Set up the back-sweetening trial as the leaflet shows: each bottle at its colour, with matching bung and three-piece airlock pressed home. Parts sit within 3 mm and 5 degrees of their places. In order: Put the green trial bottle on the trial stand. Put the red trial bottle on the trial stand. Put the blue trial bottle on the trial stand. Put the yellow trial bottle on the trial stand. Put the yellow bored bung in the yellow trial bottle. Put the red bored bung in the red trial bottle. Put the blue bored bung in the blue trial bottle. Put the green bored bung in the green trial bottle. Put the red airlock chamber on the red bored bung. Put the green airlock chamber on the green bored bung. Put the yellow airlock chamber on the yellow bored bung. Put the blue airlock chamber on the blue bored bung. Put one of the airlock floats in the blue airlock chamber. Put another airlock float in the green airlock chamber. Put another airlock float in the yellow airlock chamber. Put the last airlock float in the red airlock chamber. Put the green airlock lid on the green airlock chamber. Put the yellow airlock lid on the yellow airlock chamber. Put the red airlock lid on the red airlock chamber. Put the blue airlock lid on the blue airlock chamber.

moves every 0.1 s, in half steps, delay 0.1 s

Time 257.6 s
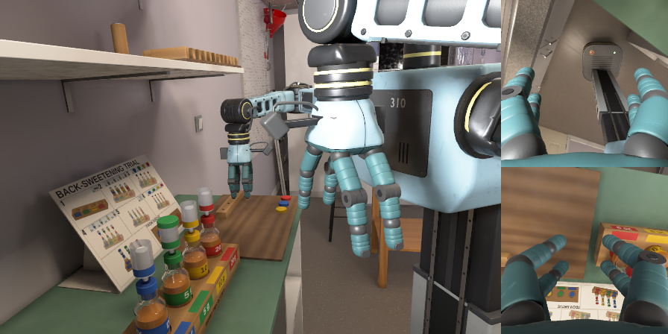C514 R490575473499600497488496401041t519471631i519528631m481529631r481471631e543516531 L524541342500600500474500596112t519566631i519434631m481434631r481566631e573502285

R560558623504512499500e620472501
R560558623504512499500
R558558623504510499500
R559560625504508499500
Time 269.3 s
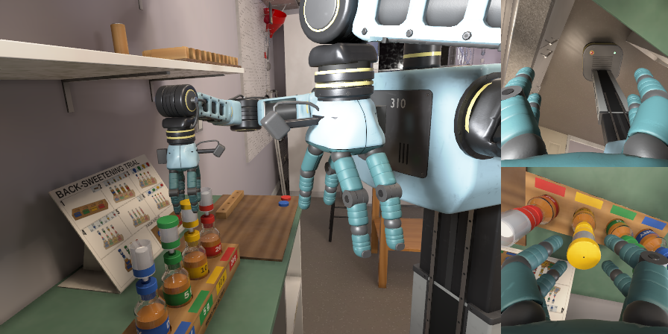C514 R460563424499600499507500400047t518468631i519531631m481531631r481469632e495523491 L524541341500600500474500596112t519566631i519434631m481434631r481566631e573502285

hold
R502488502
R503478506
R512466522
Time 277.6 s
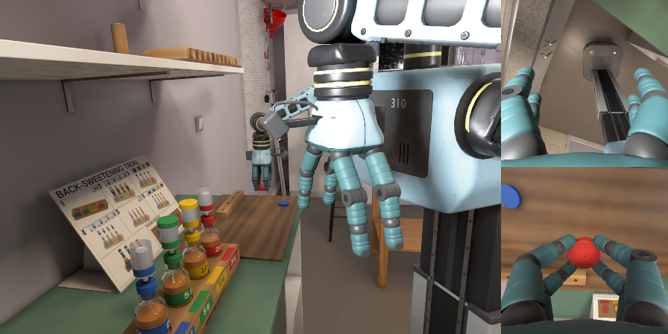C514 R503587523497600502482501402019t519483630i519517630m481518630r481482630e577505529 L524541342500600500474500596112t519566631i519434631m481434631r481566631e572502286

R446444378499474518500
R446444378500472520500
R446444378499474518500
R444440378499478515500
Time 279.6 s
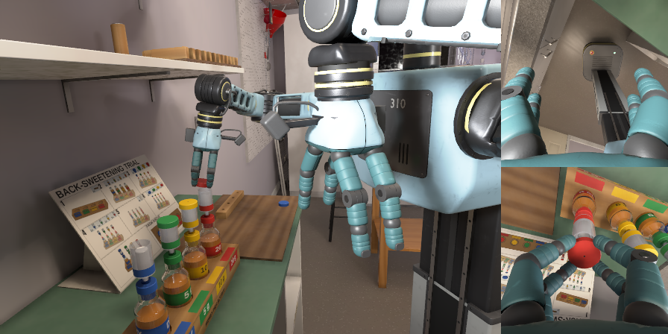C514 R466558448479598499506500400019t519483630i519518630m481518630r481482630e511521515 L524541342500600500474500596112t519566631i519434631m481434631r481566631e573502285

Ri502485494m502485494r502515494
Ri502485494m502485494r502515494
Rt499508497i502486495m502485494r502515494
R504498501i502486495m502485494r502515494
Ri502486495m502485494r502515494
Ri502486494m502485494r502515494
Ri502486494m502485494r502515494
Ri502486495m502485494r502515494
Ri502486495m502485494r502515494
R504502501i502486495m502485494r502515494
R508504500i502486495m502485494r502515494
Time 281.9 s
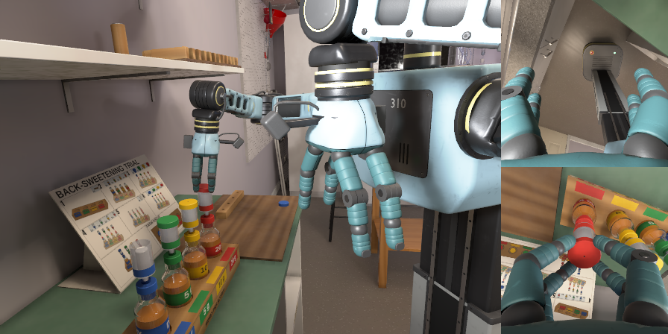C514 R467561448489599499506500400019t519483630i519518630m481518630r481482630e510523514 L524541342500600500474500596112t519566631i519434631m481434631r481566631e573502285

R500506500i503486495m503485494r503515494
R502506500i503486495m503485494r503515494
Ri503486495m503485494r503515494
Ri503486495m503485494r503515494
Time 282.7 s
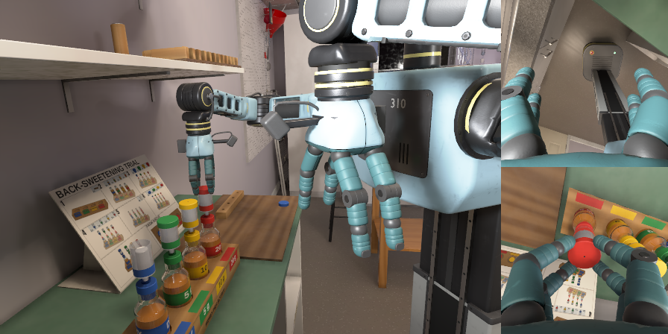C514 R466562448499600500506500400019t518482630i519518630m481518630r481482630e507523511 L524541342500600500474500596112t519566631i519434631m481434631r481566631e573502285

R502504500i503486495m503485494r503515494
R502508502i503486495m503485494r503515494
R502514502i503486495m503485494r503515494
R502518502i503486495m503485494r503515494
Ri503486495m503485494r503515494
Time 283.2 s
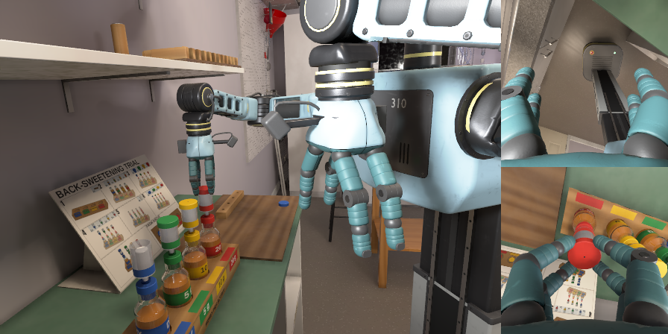C514 R466563448499600500506500400019t518482630i519517630m481518630r481482630e507523511 L524541342500600500474500596112t519566631i519434631m481434631r481566631e572502285

R500514500t499507498i502488496m502487495r502513495
R500506500t500503500i501495499m501495499r501505499
R500500500t500499500i500501500m500501500r500499500
R500498500t500497500i500503500m500503500r500498500
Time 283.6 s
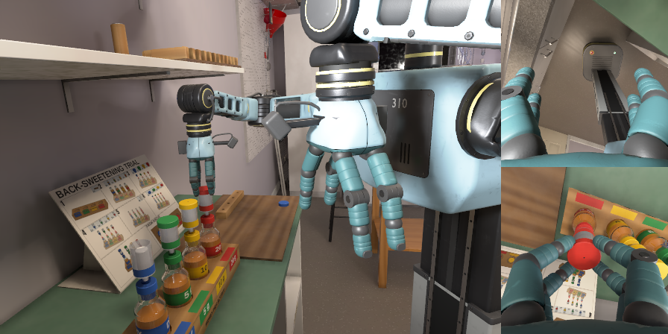C514 R466563448499600500506500400020t519482630i519517630m481518630r481481630e507524511 L524541341500600500474500596112t519566631i519434631m481434631r481566631e572502286

Rt500496500i500505500m500505500r500496500
Rt500489500i500512500m500512500r500489500
R504498501t500487501i500513501m500512501r500488501
Rt500491501i500509501m500508501r500492501
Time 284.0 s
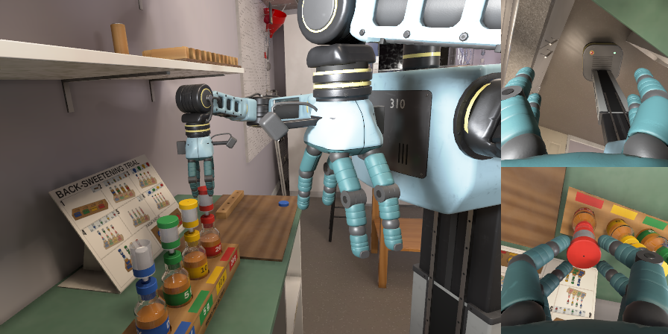C514 R466563448499600500506500400036t519473630i519526630m481526630r481474630e507524511 L523541342500600500474500596112t519566631i519434631m481434631r481566631e572503285

Rt500498501i500503501
Rt500501500
hold
hold
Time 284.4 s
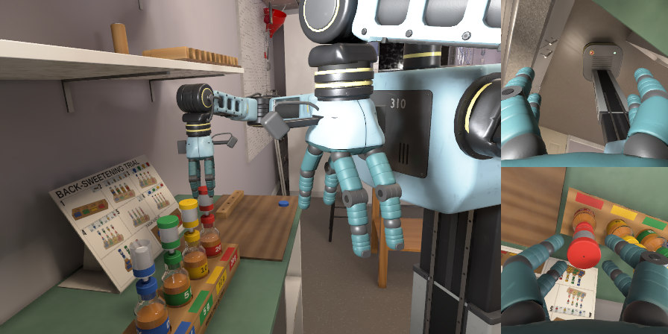C514 R466563448499600500506500400046t519469631i519531631m481531631r481469631e507524511 L524541342500600500474500596112t519566631i519434631m481434631r481566631e573502285

hold
R504488499
R505478503
R512466520
R525460544t500501500i500499500m500499500r500501500
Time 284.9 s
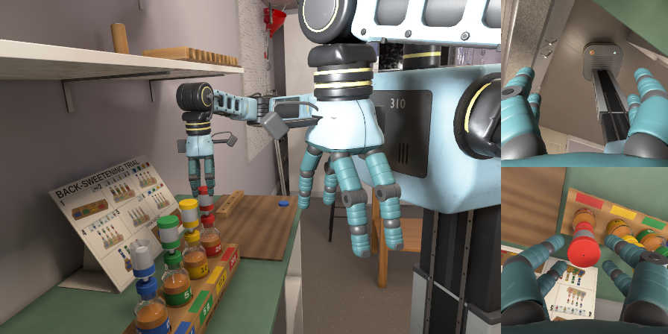C514 R466562448499600500506500400046t519469631i519531631m481531631r481468631e507523511 L524541342500600500474500596112t519566631i519434631m481434631r481566631e573502285

R541464576t500506499i500491498m500491498r500509498
R554474602t500501500i500499500m500499500r500501500
R564494620t500507499i500489498m500489498r500511498
R569512625t500499501i500502501m500502501r500498501
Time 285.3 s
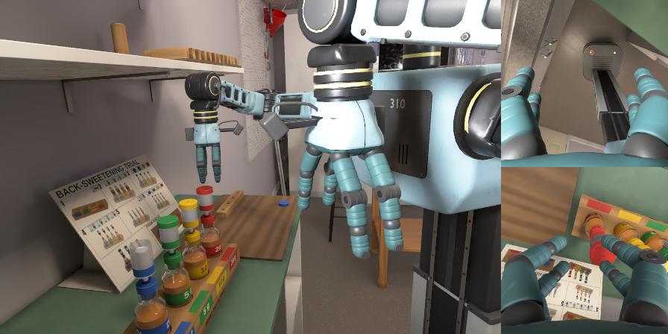C514 R471556457499600500506500400038t519472631i519527630m481527630r481473630e515521518 L523541341500600500474500596112t519566631i519434631m481434631r481566631e573502285

R569534623i500503501
R568550619m500505501r500495501
R565564614
R562570612502500498500e628468520
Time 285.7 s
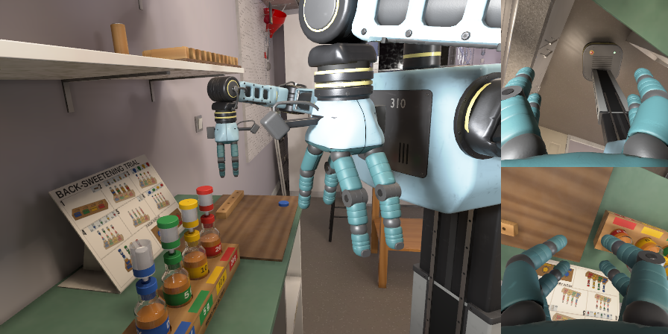C514 R482560478499600499506499400040t519472631i519528631m481528631r481472631e538516530 L524540342500600500474500596112t519566631i519434631m481434631r481566631e573503285

R562576608
R562578608
R564578608
R564574610
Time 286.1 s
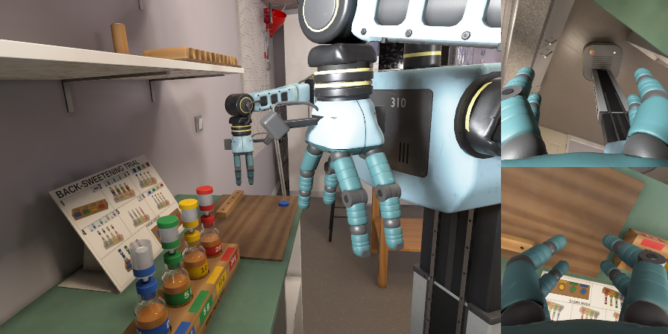C514 R491573496500600499507499400041t519471632i519529631m481529631r481471631e559510533 L524541342500600500474500596112t519566631i519434631m481434631r481566631e572502285

R564570612e581480484
R565566614
R565562614
R565560616
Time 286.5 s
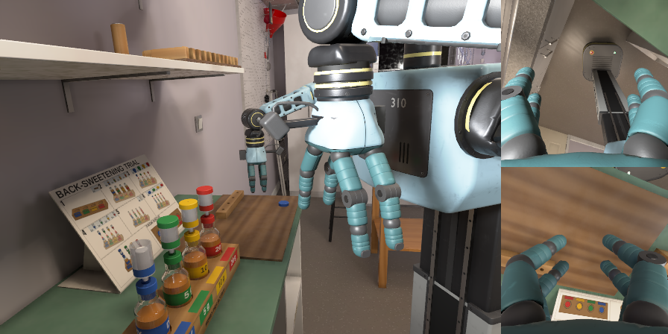C514 R501585514500600499507499400041t519471632i519529631m481529631r481471631e573506530 L524541342500600500474500596112t519566631i519434631m481434631r481566631e572502285

R566560618
R566562618e531506492
R563564616
R562566612
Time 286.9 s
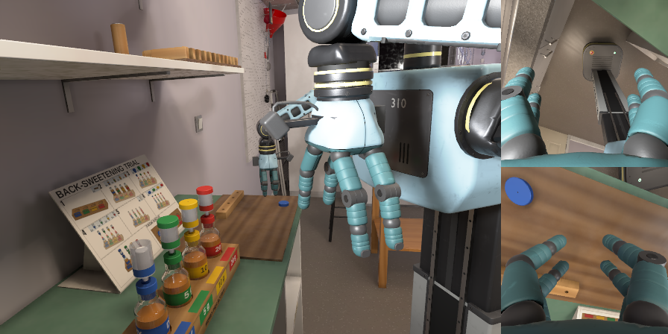C514 R512595533500600499507499400041t519471632i519529631m481529631r481471631e580505528 L524540342500600500474500596112t519566631i519434631m481434631r481566631e572502285

R559564605
R553560596
R544550579
R532538561e493526505
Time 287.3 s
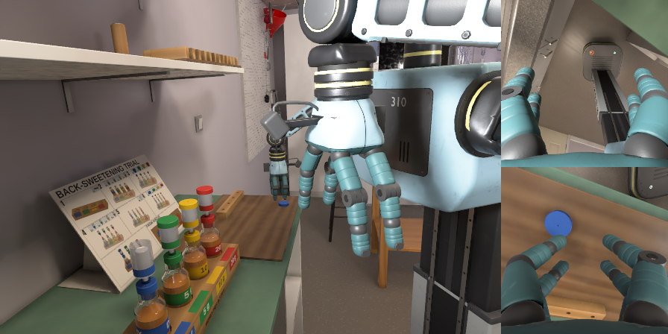C514 R521606551500600499507499400041t519471632i519529631m481529631r481471631e580508528 L524541342500600500474500596112t519566631i519434631m481434631r481566631e572502285

R519524537
hold
R505502505
hold
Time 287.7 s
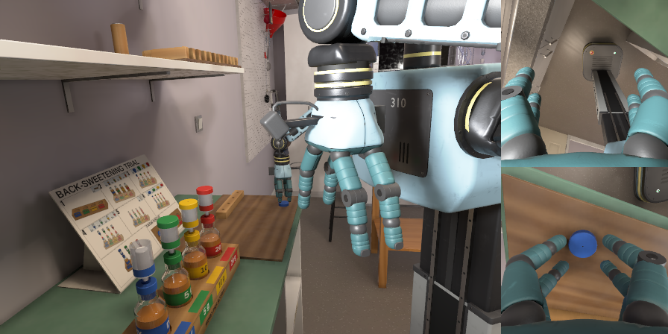C514 R525612559500600499507499400041t519471632i519529631m481529631r481471631e580512529 L524540342500600500474500596112t519566631i519434631m481434631r481566631e572502285

R502498500
hold
hold
hold
R500498498
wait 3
R502516498
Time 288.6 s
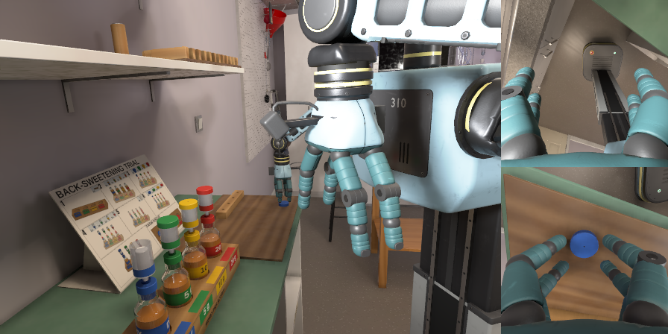C514 R525612559500600500506500400041t519471632i519529631m481529631r481471631e580512529 L524541342500600500474500596112t519566631i519434631m481434631r481566631e572502286

R500530500
R500536500
R500530500
R502518498
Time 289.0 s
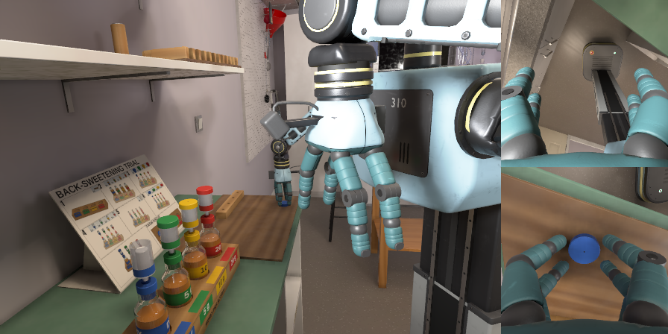C514 R525616559500600500506500400041t519471632i519529631m481529631r481471631e578513530 L524540342500600500474500596112t519566631i519434631m481434631r481566631e572502285

hold
R504504497t500507500i500494500m500494500r500506500
Rt500513500i500488500m500488500r500512500
Ri500488500m500488500r500512500
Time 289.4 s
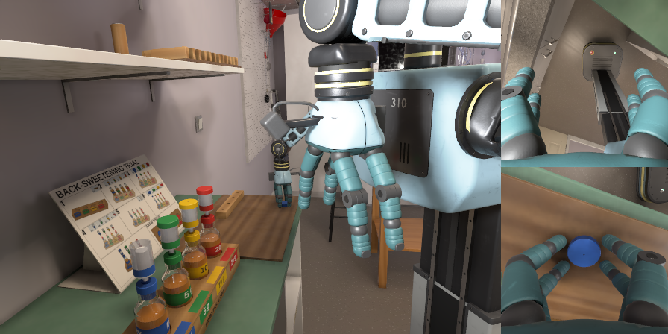C514 R525617559500600500507500400037t519473632i519527631m481526631r481474631e577514530 L524541342500600500474500596112t519566631i519434631m481434631r481566631e572502285

Rt500509500r500509500
Rt500504498i500494498m500494498r500506498
Rt500509496i500487495m500487495r500512495
Rt500512495i500482493m500482493r500516493
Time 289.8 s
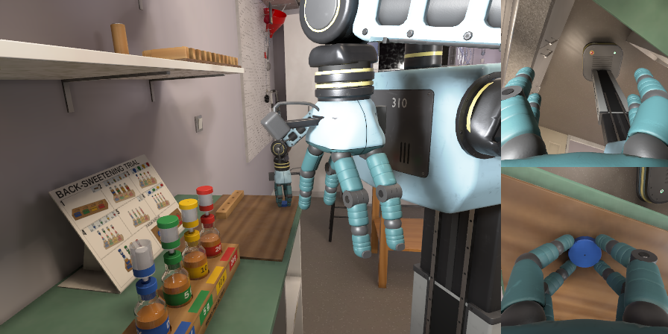C514 R525617559500600500507500400023t519481631i519520631m481520631r481481631e577513530 L524541341500600500474500596112t519566631i519434631m481434631r481566631e572502285

Rt500510496i500483493m500483493
hold
hold
R500492502i500484494
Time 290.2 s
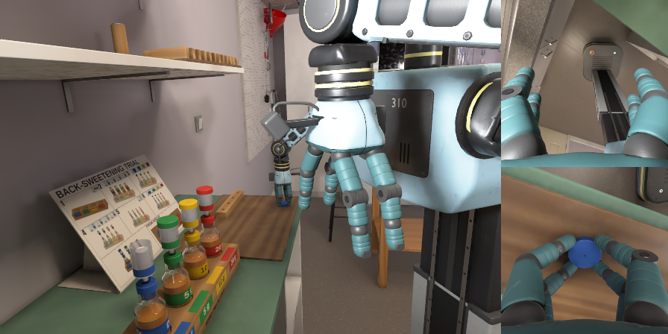C514 R525617559500600500506500400020t519483630i519519630m481518630r481483630e577514530 L524541341500600500474500596112t519566631i519434631m481434631r481566631e572502285

R500478498
R492462477
R482448450e519478492
R471440422
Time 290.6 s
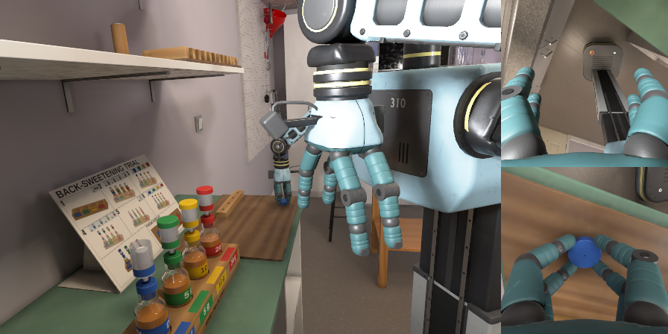C514 R524614557500600500506500400021t519483630i519519630m481518630r481483630e578512530 L523540342500600500474500596112t519566631i519434631m481434631r481566631e572502286

R463436401
R456436388
R453436383e503478495
R453438381498498502500e495488497
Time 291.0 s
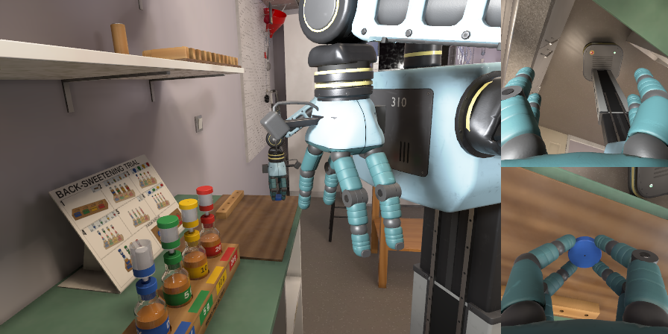C514 R518604542499600501506501400021t519483630i519519630m481518630r481483630e580507528 L524541342500600500474500596112t519566631i519434631m481434631r481566631e572502286

R452438379e494494501
R454436379e487498505
R454434379498500502500
R454434380498500502500
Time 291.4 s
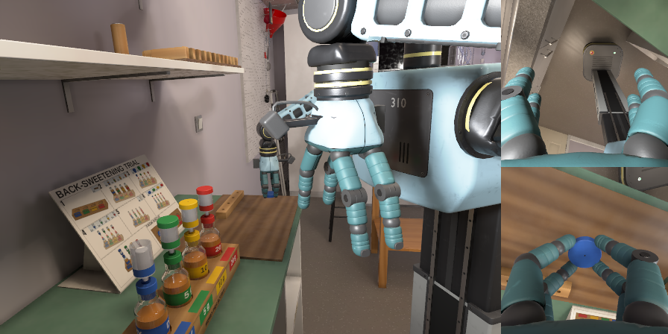C514 R509593523499600501507501400020t519483630i519519630m481518630r481483630e579505528 L524540342500600500474500596112t519566631i519434631m481434631r481566631e572502286

R454432380497500505500
R455432382
R455430382497500505500
R456430380499500504500e420528518
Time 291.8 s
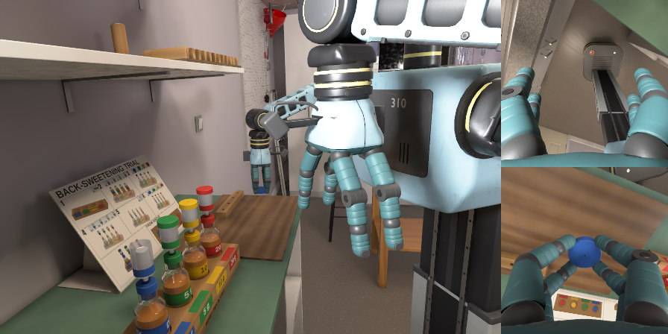C514 R502582503497600500507501400020t519483630i519519630m481518630r481483630e573506530 L524541342500600500474500596112t519566631i519434631m481434631r481566631e572502286

R456430380499500506500e407534514
R454432380499500506500
R454434380497500507500
R452438379497500507500
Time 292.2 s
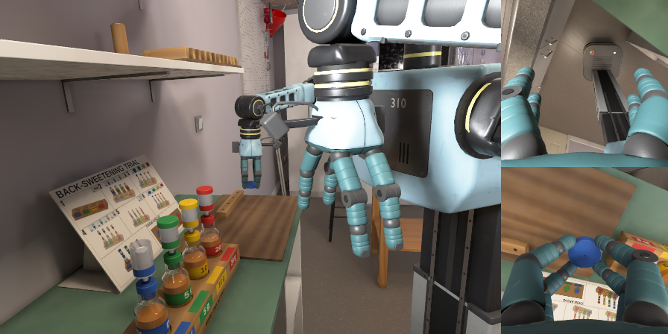C514 R494571484494600501507501400020t519483630i519519630m481518630r481483630e559511533 L524541342500600500474500596112t519566631i519434631m481434631r481566631e572502286

R452442377498500509500
R447448374498500509500
R447454372498500509500
R444460370498500509500t499508497i501483494m501485494r501515494e351528423
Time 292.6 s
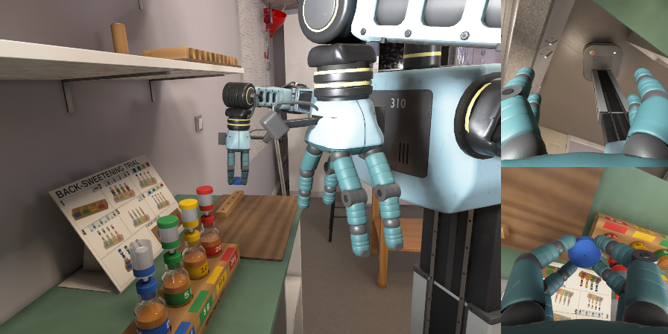C514 R485562465490599500506501400020t519483630i519519630m481518630r481483630e536517529 L524541342500600500474500596112t519566631i519434631m481434631r481566631e572502286

R443466373498500509500
R443472373498500509500i501484494m501485494r501515494
R442476371498500509500i501484494m501485494r501515494
R442482371500498508500i501484494m501485494r501515494
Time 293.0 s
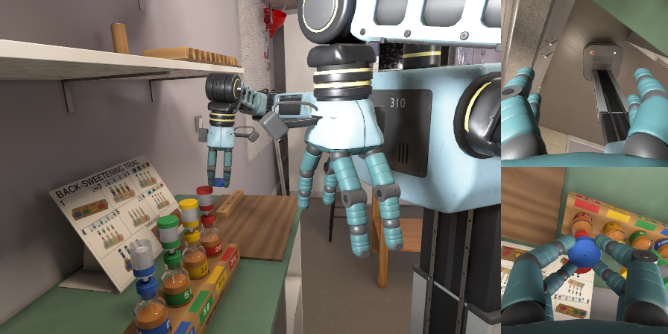C514 R475557444486599499506500400021t519482630i519519630m481518630r481483630e512521516 L523541342500600500474500596112t519566631i519434631m481434631r481566631e572502286

R440486371500498508500i501484494m501485494r501515494
R440488371500500508500i501484494m501485494r501515494
R440490369498500509500i501484494m501485494r501515494
R444492368498500509500i501484494m501485494r501515494
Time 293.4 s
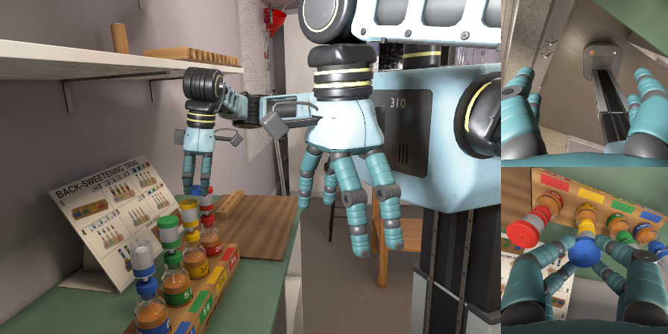C514 R465555423483599500507501400021t519482630i519519630m481518630r481483630e497522496 L523541341500600500474500596112t519566631i519434631m481434631r481566631e572502285

R448494367i501484494m501485494r501515494
R454500366i502484494m502485494r502515494
R458506368i502484494m502485494r502515494
R464512375i502484494m502485494r502515494
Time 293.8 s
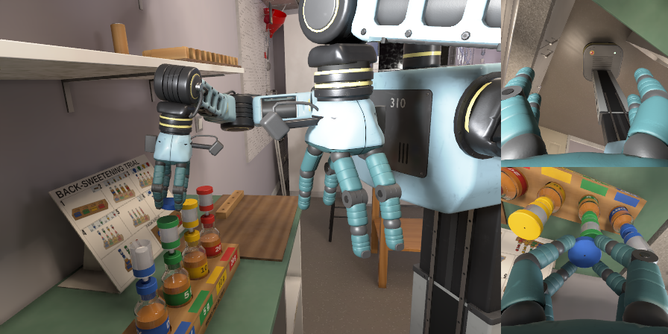C514 R456554401481598499506501400021t519482630i519519630m481518630r481483630e490520475 L524541341500600500474500596112t519566631i519434631m481434631r481566631e573502285

R468514386i502484494m502485494r502515494
R471514402i502484494m502485494r502515494
R477512421i502484494m502485494r502515494
R484508448497500505500i502484494m502485494r502515494
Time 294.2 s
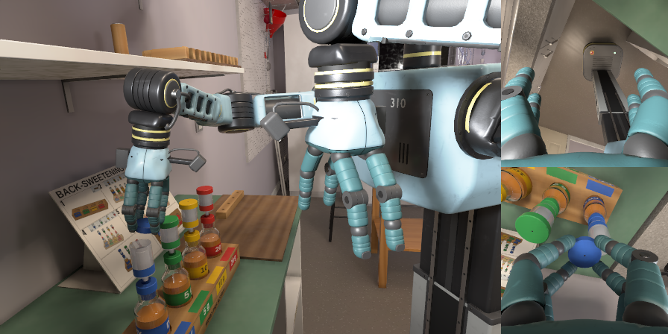C514 R450556382481598500506501400021t519482630i519519630m481518630r481483630e490518454 L524541341500600500474500596112t519566631i519434631m481434631r481566631e573502285

Ri502484494m502485494r502515494
Ri502484494m502485494r502515494
Ri502484494m502485494r502515494
R501500504i502484494m502485494r502515494
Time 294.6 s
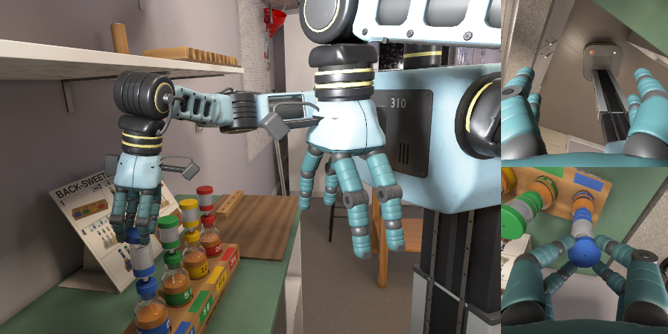C514 R449557377480598499506500400021t519482630i519519630m481518630r481483630e491518447 L524541341500600500474500596112t519566631i519434631m481434631r481566631e573502285

R501500504500500502500i502484494m502485494r502515494
Ri502484494m502485494r502515494
Ri502484494m502485494r502515494
R505500503i502484494m502485494r502515494
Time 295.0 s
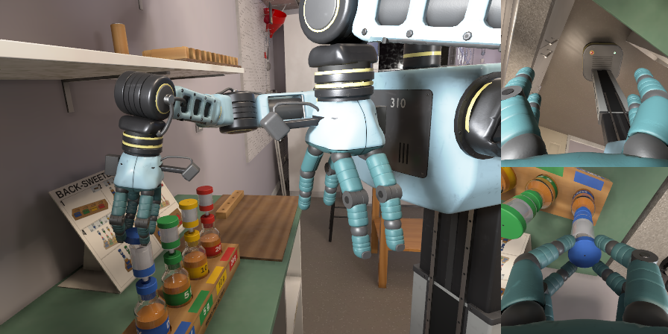C514 R449557377479598499506500400021t519482630i519519630m481518630r481483630e491518447 L524541341500600500474500596112t519566631i519434631m481434631r481566631e573502285

R507502507i502484494m502485494r502515494
R510506508498498502500i502484494m502485494r502515494
R510508510i502484494m502485494r502515494
R509510506i502483494m502485494r502515494
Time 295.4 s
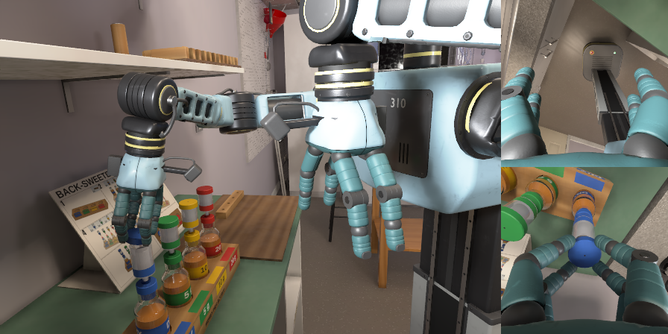C514 R449558378478598498507500400021t519482630i519519630m481518630r481483630e491518448 L524541341500600500474500596112t519566631i519434631m481434631r481566631e573502285

R505512505t498508498i502483494m502485494r502515494
R498510502i502484494m502485494r502515494
R494506503i502484494m502485494r502515494
R496504503500500498500t499509497i502484494m502485494r502515494
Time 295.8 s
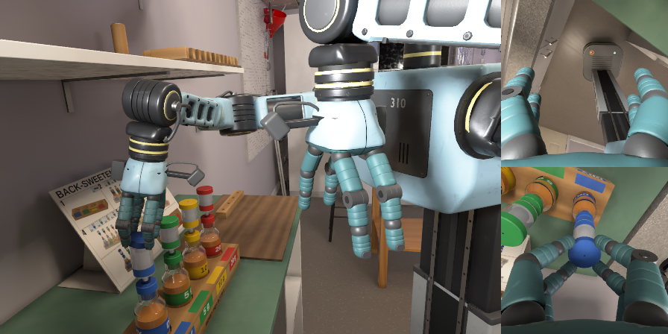C514 R450560378478598498507500400021t518482631i519519630m481518630r481482630e491519449 L524541341500600500474500596112t519566631i519434631m481434631r481566631e573502285

R498504502499500494500i502484494m502485494r502515494
R498504502499500486500i502484494m502485494r502515494
R496504503501500475500i502484494m502485494r502515494
R496502503502500469500i502484494m502485494r502515494
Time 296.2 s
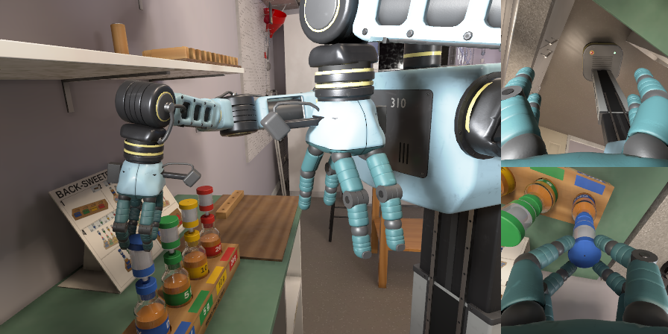C514 R449561378483598498507499400021t518482630i519519630m481518630r481482630e491520448 L524541341500600500474500596112t519566631i519434631m481434631r481566631e573502285

R496504503503500471500i502484494m502485494r502515494
R500504502500500480500i502484494m502485494r502515494
R502506502i502485494m502485494r502515494
R503504504i502485494m502485494r502515494
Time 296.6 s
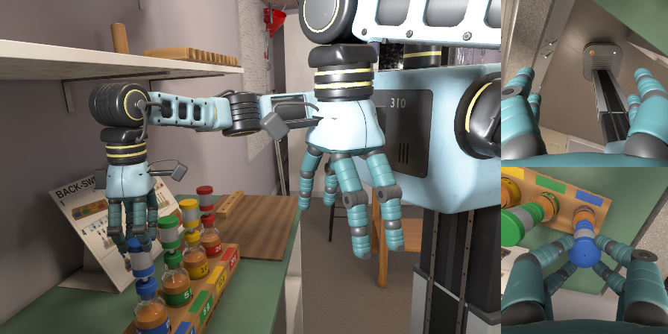C514 R449562378498600499507499400021t518482631i519518630m481518630r481482630e493518441 L524541341500600500474500596112t519566631i519434631m481434631r481566631e573502285

Ri502485494m502485494r502515494
Ri502485494m502485494r502515494
Ri502485494m502485494r502515493
Ri502485494m502485494r502515493
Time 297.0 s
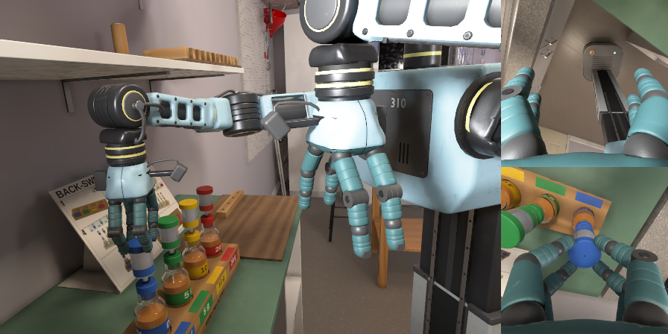C514 R449562378499600499507499400021t518482630i519518630m481518630r481482630e493519441 L524541341500600500474500596112t519566631i519434631m481434631r481566631e573502285

Ri502485494m502485494r502515494
R503504504i502485494m502485494r502515494
R503508504i502485494m502485494r502515494
R503512504i502485494m502485494r502515494
